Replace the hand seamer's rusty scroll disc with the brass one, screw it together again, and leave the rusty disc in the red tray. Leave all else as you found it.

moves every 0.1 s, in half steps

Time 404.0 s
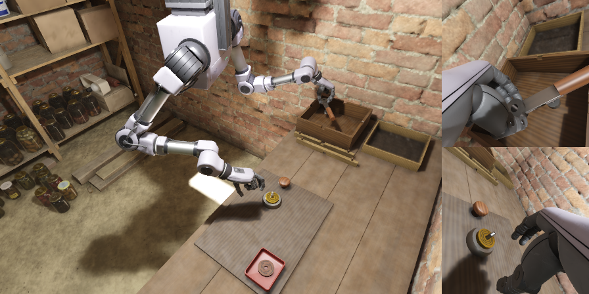C542 R511710417530593480595474518066t515506625i524587625m505587626r489540566l473538559e402653446 L621697549501600493400500494022t515472624i522435624m505435624r488457556l472460551e522675573

B474460443
B470455435
B467452428
B464449424
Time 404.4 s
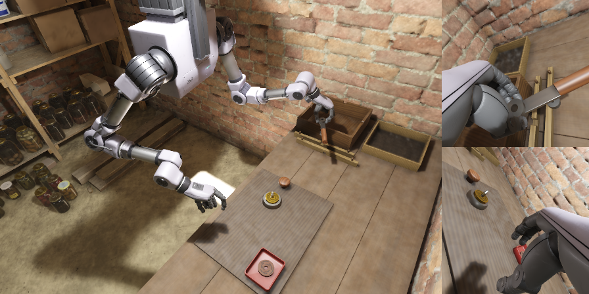C542 R471710398525593474596474499066t515506625i524587625m505587626r489540566l473538559e371653447 L605697505499600494401500514022t515472624i522435624m505435624r488457556l472460551e513675549

B463448422
B463447422
B465449424
B465450426
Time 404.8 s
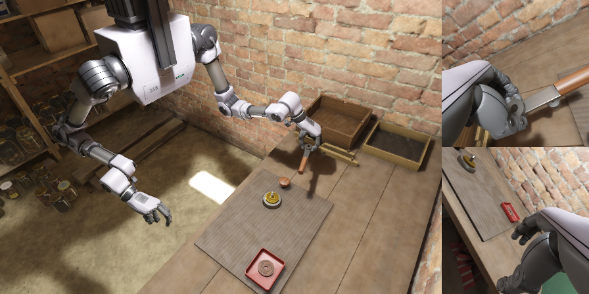C542 R427710387519593470594474479066t515506625i524587625m505587626r489540566l473538559e335653458 L580697465498600494406500534022t515472624i522435624m505435624r488457556l472460551e497675523

B468454431
B472459438
B476464447
B480470456
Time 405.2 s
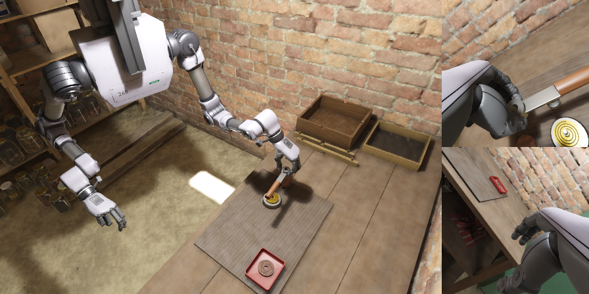C542 R381710386513593466588474460066t515506625i524587625m505587626r489540566l473538559e309653472 L547697430497600494415500553022t515472624i522435624m505435624r488457556l472460551e480675506

B484476466
B490485478
B496493490
hold
